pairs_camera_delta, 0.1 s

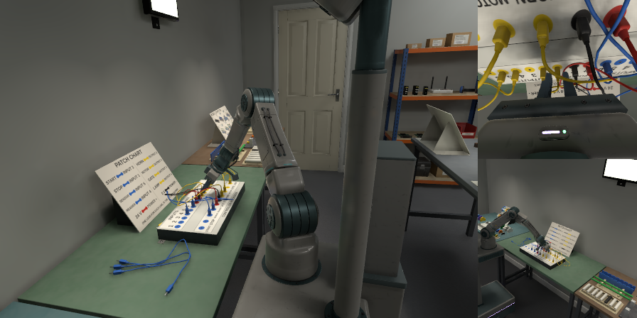R -159 137 1328, -53 75 40, -23 32 -92, 21. Base. Camera 639, -5 -95 -32

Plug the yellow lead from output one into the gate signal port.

position x=+6 y=-23 z=-10 grip=+6 | base forward=+0 left=+0 turn_left=+0.0
